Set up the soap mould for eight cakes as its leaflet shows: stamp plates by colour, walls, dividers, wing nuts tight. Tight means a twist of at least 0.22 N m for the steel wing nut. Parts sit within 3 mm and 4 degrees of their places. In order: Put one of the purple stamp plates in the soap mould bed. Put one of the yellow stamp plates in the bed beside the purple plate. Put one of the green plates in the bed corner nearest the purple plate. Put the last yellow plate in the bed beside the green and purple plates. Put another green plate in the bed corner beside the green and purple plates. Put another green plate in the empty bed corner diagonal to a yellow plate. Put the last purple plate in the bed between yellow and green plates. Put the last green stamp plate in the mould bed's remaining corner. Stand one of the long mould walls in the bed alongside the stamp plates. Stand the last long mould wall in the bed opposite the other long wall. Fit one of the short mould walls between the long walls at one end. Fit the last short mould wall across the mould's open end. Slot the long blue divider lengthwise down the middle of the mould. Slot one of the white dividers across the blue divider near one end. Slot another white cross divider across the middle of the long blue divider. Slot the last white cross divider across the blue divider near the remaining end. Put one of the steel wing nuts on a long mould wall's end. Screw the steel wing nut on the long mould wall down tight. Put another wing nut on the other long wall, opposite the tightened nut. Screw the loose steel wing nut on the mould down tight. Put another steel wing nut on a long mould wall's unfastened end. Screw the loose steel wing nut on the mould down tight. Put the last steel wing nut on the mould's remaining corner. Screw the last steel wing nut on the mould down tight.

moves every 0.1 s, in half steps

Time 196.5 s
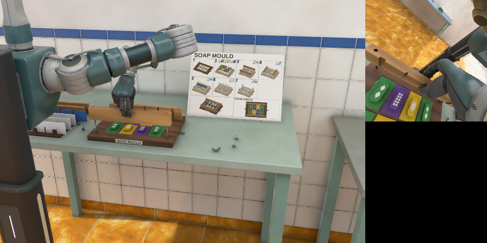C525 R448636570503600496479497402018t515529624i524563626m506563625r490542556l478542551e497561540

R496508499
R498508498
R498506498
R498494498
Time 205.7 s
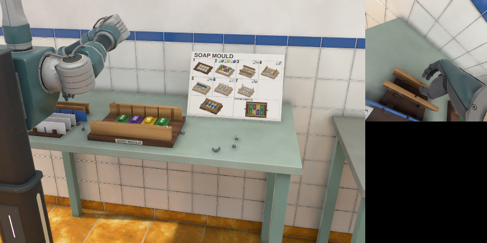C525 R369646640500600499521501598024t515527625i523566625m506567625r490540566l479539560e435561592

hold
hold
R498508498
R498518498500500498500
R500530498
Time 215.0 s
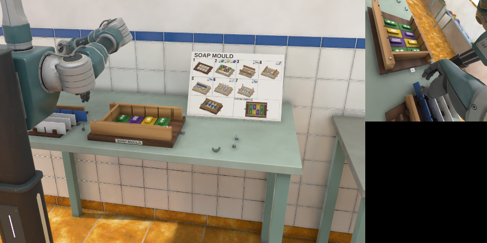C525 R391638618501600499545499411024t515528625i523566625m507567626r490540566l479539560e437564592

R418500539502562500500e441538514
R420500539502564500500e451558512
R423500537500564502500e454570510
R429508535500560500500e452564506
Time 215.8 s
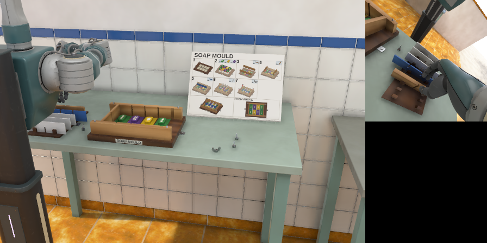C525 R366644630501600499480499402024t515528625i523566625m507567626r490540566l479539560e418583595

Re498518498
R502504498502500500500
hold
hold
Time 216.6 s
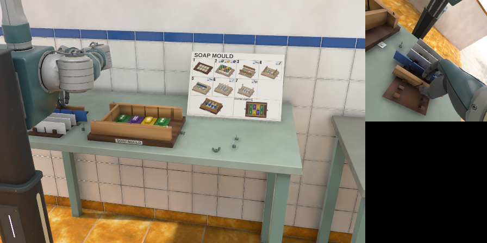C525 R366650630501600500479500402024t515528625i523566625m507567626r490540566l479539560e418587595

R500532498
R500524498
R500512498
hold
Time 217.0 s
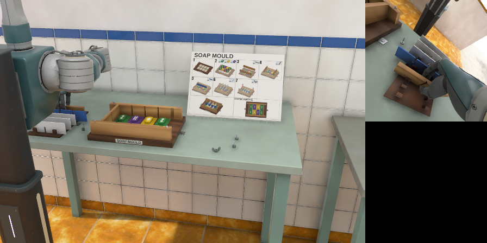C525 R366655630501600500480501402024t515528625i523566625m507567626r490540566l479539560e417590594

hold
Rt500504500i500498500m499496500
Rt500506500i500495500m499494500
Rm500494500
Rt500505500i500495500m500494500
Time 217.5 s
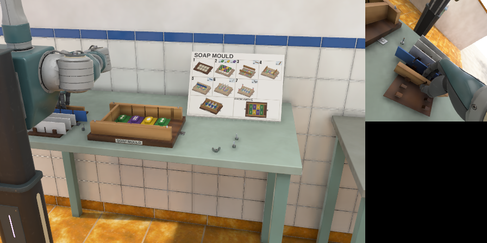C525 R366655630501600500480501402013t515533625i523562625m506561626r490540566l479539560e417590594

Rt500505500i500495500m500494500
Rt500505500i500495500m500494500
Rt500500499i500495500m500499499
Rt500505498i500499499m500496498
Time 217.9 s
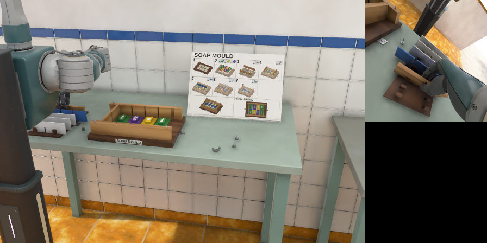C525 R366654630501600500480501402009t515534625i524558626m506558626r490540566l479539560e417590594

Rt501510497i499498499m500495497r500501499l500500499
Rt501514496i499496498m499493497r500500497l500500497
R498498498t501514496i499495498l501500497
R498488498i499494498m499492497r500500497
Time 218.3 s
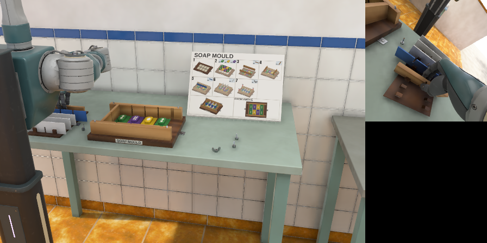C525 R366654630501600500480501402007t515536624i524558625m506558626r491540563l479539557e417590594

R499476496t501512496r500500497l501501498
R501452496l500500498
R501434496r500500497l500500498
R500424498l500500498
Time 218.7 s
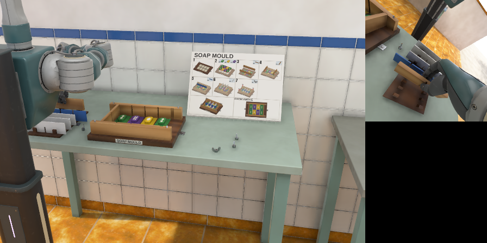C525 R366644630501600501480501402007t515536624i523558625m506558626r491540560l479539554e419585595

R499426496r499501497l500501498
R498444498
R498464498l500501498
R498484498
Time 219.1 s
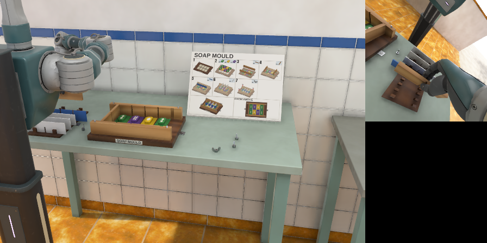C525 R366633630501600501479501402007t515536624i523558625m506558626r490541557l478541552e420579595

Rr500501499
hold
hold
Rr500501499l500501499
hold
R501500496
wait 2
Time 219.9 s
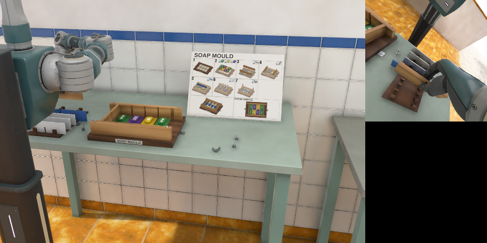C525 R366633630501600501479501402007t515536624i523558625m506558626r490542556l478542551e420579595

hold
R500498498 B498500495
B494499482
B488498464
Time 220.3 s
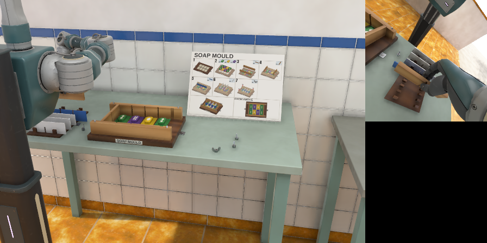C525 R370634629501600500476501403007t515536624i523558625m506558626r490542556l478542551e422579593

B482498448
B479498439
B479498438
B482498445
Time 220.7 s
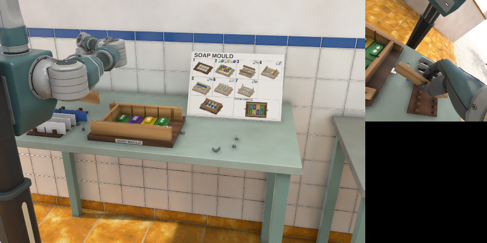C525 R391633619501600501460501408007t515536624i523558625m506558626r490542556l478542551e435579576

B486498459
B493499479
hold
hold
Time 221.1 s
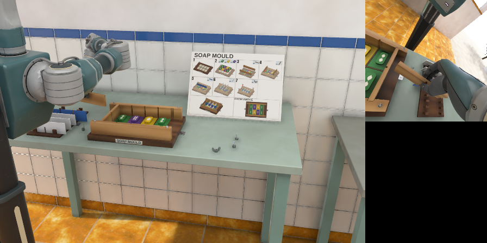C525 R397633616501600500455501411007t515536624i523558625m506558626r490542556l478542551e440579568

hold
hold
hold
hold
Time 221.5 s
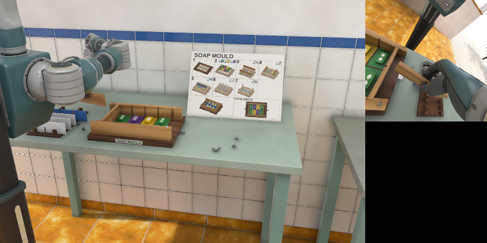C525 R397633616501600500455501411007t515536624i523558625m506558626r490542556l478542551e440579568

hold
R498496498
R501486496500498500500
R507474495500494500500
R533468485500480500500
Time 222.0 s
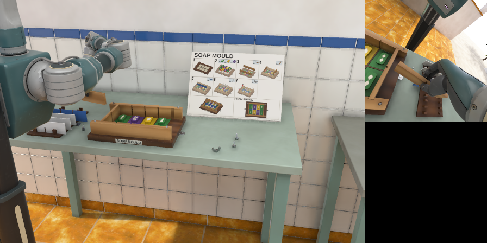C525 R398631616501600500457501410007t515536624i523558625m506558626r490542556l478542551e440578568

R563472476500462500500
R591484469502446500500
R603494465500436500500e555468475
R610498462500432498500e558454471
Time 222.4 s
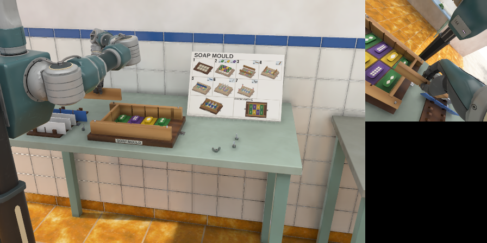C525 R415627610500600501491501400007t515536624i523558625m506558626r490542556l478542551e451572564

R610498462500432498500e556444467
R610500462500432498500e553434460
R610498464500432500500e550434458
R610498464498432498500e551442450
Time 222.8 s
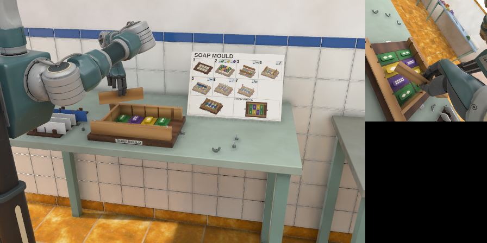C525 R439627602499600501539501408007t515536624i523558625m506558626r490542556l478542551e463559555

R610498464498432498500e552448444
R610498464498432498500e560458433
R610496464500432498500e565472426
R610498464500432498500e569482416
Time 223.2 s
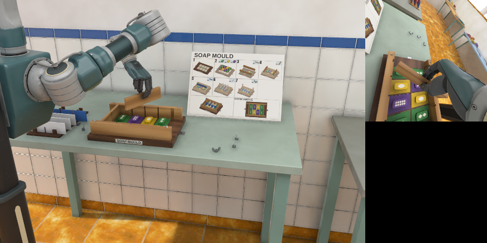C525 R462627595499600500578501438007t515536624i523558625m506558626r490542556l478542551e476550541

R606502463500434498500e570498411
R591520469500444498500e560514423
R569540477500456498500e544524443
R537544488500474498500
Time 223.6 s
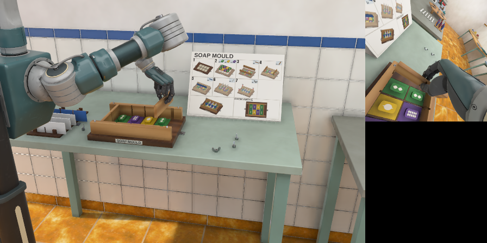C525 R482631588499600499597501474007t515536624i523558625m506558626r490542556l478542551e488551525

R511536496500490498500
R498518500
hold
hold
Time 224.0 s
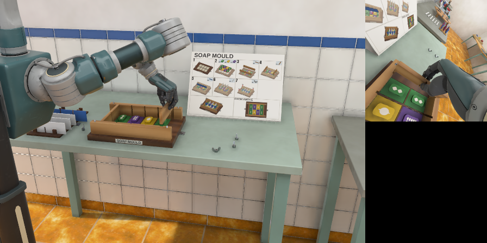C525 R484637588499600499598500479007t515536624i523558625m506558626r490542556l478542551e490554524

Rt500511497i499494498m500492496r500501500
R498498500
hold
R496498501
